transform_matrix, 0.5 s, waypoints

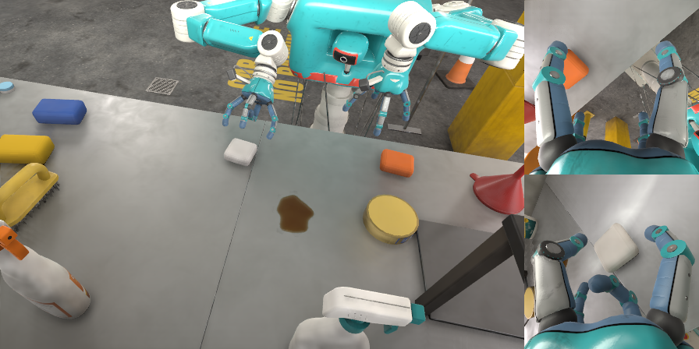R 558 -261 58, 77 -13 -63, -62 11 -78, 17, tips 0 -48 123, 60 0 123, 0 -17 79, -60 0 123. L 487 47 117, 0 0 -100, 0 -100 0, 126, tips 0 73 123, 73 0 123, 0 -73 123, -73 0 123. Camera 1163 -135 595, -65 -8 -76, -19 98 5
right matrix: -0.169 -0.619 0.767 0.558 -0.986 0.107 -0.131 -0.261 -0.001 -0.778 -0.628 0.058; gripper: 0.017; thumb: 0.000 -0.048 0.123; index: 0.060 0.000 0.123; middle: 0.000 -0.017 0.079; ring: -0.060 0.000 0.123
left matrix: 1.000 0.000 -0.002 0.487 0.000 -1.000 0.000 0.047 -0.002 0.000 -1.000 0.117; gripper: 0.126; thumb: 0.000 0.073 0.123; index: 0.073 0.000 0.123; middle: 0.000 -0.073 0.123; ring: -0.073 0.000 0.123

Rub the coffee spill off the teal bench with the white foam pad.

right matrix: -0.169 -0.616 0.769 0.561 -0.986 0.107 -0.131 -0.262 -0.002 -0.780 -0.625 0.058; gripper: 0.016; thumb: 0.000 -0.048 0.124; middle: 0.000 -0.017 0.080
left matrix: 1.000 -0.001 -0.001 0.487 -0.001 -1.000 0.000 0.047 -0.001 0.000 -1.000 0.119
